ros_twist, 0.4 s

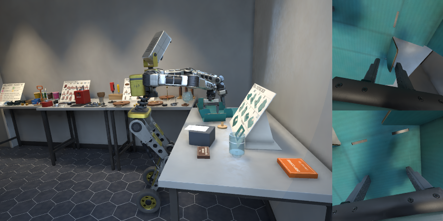R 495 -61 15, 0 0 -100, -100 1 0, 87. L 626 86 60, 18 0 -98, 1 100 0, 38. Base. Camera 221 -1571 418, -5 97 -23, 100 4 -6

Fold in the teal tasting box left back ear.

right_twist: {linear: {x: 0.000, y: 0.000, z: 0.000}, angular: {x: 0.00, y: 0.00, z: 0.00}}
right_gripper: {position: 0.088}
left_twist: {linear: {x: 0.003, y: -0.001, z: -0.015}, angular: {x: -0.01, y: 0.01, z: -0.01}}
left_gripper: {position: 0.038}
cmd_vel: {linear: {x: 0.000, y: 0.000}, angular: {z: 0.000}}
